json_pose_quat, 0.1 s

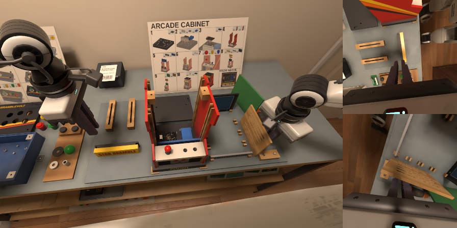R 351 -385 40, 3 -14 -99, 97 23 0, 11. L 407 188 153, 0 0 -100, -100 3 0, 12. Base. Head -8 54. Camera 143 -10 547, 58 -8 -81, -14 -99 0
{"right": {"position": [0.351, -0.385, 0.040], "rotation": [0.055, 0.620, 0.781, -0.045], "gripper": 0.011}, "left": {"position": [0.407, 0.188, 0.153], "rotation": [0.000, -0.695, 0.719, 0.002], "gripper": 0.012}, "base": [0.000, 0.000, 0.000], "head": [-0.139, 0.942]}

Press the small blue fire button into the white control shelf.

{"right": {"position": [0.351, -0.382, 0.093], "rotation": [0.056, 0.618, 0.783, -0.043], "gripper": 0.000}}
